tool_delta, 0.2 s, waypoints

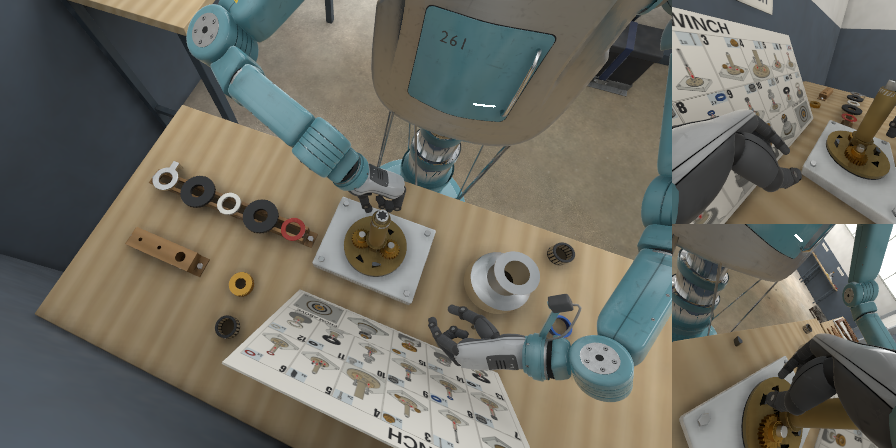R 64 628 276, -1 99 -14, 100 1 -1, 14, tips 15 26 125, 15 67 125, 7 43 73. L 170 629 62, -35 70 63, 87 -2 50, 14, tips 15 -26 124, 15 -67 126, 7 -44 74. Base. Camera 725, -3 93 36, 100 4 0

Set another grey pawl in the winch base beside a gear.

R513512477497511475501t500500500i500500500m500500501 L500500500500500500501t500500500i500500500m500500500 B500500500
